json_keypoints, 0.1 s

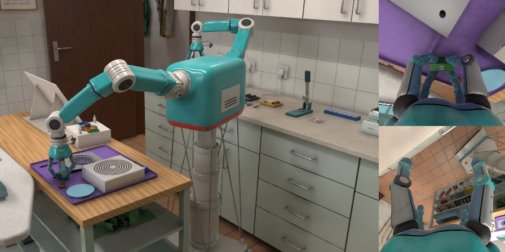R 326 -420 288, 0 0 -100, 0 100 0, 126, tips 0 -73 123, 72 0 123, 0 72 123, -72 0 123. L 215 739 27, -1 -1 -100, -51 -86 2, 24, tips 0 19 122, 18 0 123, 0 -19 122, -19 0 122. Base. Camera -953 1677 710, 51 -80 -32, -84 -54 1
{"right": {"points": [326.1, -420.1, 408.1, 326.0, -492.9, 288.0, 325.8, -346.8, 288.3], "thumb": [0.0, -72.6, 123.2], "index": [72.4, 0.0, 123.3], "middle": [0.0, 72.4, 123.3], "ring": [-72.4, 0.0, 123.3]}, "left": {"points": [216.0, 740.8, 147.1, 203.4, 720.1, 27.4, 226.1, 758.4, 26.7], "thumb": [0.0, 18.7, 122.5], "index": [18.3, 0.0, 122.5], "middle": [0.0, -19.1, 122.0], "ring": [-18.7, 0.0, 122.1]}, "base": [0.0, 0.0, 0.000]}

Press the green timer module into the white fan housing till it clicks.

{"right": {"points": [326.3, -420.1, 408.1, 326.1, -492.9, 287.9, 325.9, -346.8, 288.2], "index": [72.3, 0.0, 123.3], "ring": [-72.3, 0.0, 123.3]}, "left": {"points": [216.4, 740.8, 153.5, 207.6, 726.6, 33.7, 222.7, 751.9, 33.2], "thumb": [0.0, 8.8, 118.0], "index": [3.7, 0.0, 115.8], "middle": [0.0, -4.3, 115.7], "ring": [-4.6, 0.0, 115.5]}, "base": [0.0, 0.0, 0.001]}
